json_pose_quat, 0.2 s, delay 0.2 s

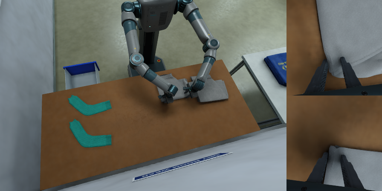R 728 -67 838, -11 0 -99, -99 1 11, 36. L 730 143 838, -11 1 -99, -99 1 11, 36. Base. Camera 1119 -411 2034, -37 13 -92, 25 97 4
{"right": {"position": [0.728, -0.067, 0.838], "rotation": [0.038, 0.702, -0.710, -0.039], "gripper": 0.036}, "left": {"position": [0.730, 0.143, 0.838], "rotation": [0.036, 0.703, -0.709, -0.039], "gripper": 0.036}, "base": [0.000, 0.000, 0.000]}

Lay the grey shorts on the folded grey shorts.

{"right": {"position": [0.724, -0.067, 0.836], "rotation": [0.038, 0.704, -0.709, -0.037], "gripper": 0.027}, "left": {"position": [0.725, 0.144, 0.835], "rotation": [0.037, 0.703, -0.710, -0.039], "gripper": 0.027}}
